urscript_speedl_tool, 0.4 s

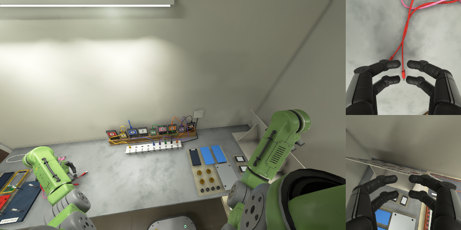R 537 476 327, 59 76 26, 40 0 -92, 21, tips 19 -18 131, 18 18 130, -18 18 131, -18 -18 130. L -608 753 244, 0 100 -1, -62 1 78, 11, tips 18 14 130, 18 -13 129, -18 -14 130, -18 14 129. Base. Camera 802, 0 69 72, 100 0 0

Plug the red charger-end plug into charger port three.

speedl(in_tool([0.000, 0.000, 0.000, 0.00, 0.00, 0.00]), a=5) # right
rq_move(213) # right
set_thumb([0.000, 0.000, 0.000]) # right
set_index([0.000, 0.000, 0.000]) # right
set_middle([0.000, 0.000, 0.000]) # right
set_ring([0.000, 0.000, 0.000]) # right
speedl(in_tool([-0.005, 0.003, 0.080, 0.00, 0.02, -0.07]), a=5) # left
rq_move(229) # left
set_thumb([0.000, -0.001, 0.000]) # left
set_index([0.000, 0.000, 0.000]) # left
set_middle([0.000, 0.000, 0.000]) # left
set_ring([0.000, 0.000, -0.001]) # left
set_base([0.000, 0.000, 0.000])
